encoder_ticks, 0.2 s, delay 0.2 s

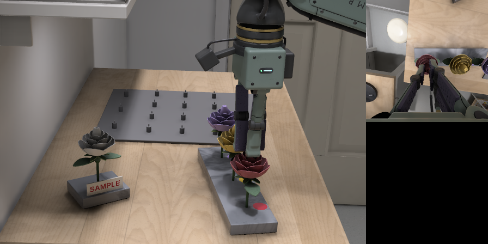R joints -90 108 73 92 71 106 -17, 606 327 976, 0 0 -100, 17 -99 0, 10. Torso joints 574. Base. Camera 702 1134 1327, 0 -93 -37, -100 -1 3
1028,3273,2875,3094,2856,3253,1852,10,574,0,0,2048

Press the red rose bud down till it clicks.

1026,3261,2886,3105,2865,3242,1849,8,573,0,0,2048
